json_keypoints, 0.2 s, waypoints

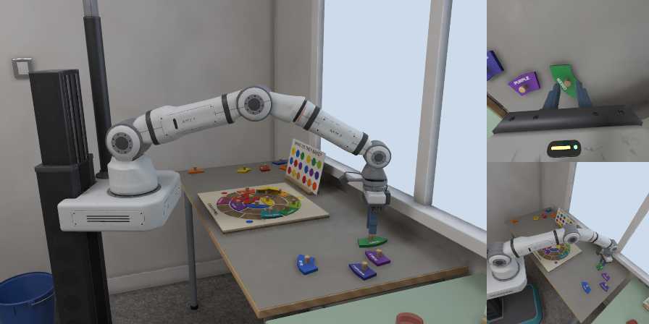R 784 -54 51, -1 0 -100, 7 100 0, 30. Base. Camera 482 -1238 575, -6 96 -26, 100 6 -2
{"arm": {"points": [784.7, -53.6, 170.8, 782.2, -78.6, 50.8, 785.7, -28.5, 50.9]}, "base": [0.0, 0.0, 0.000]}

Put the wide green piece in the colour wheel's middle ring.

{"arm": {"points": [785.6, -53.0, 154.6, 783.1, -78.0, 34.6, 786.6, -27.9, 34.7]}}
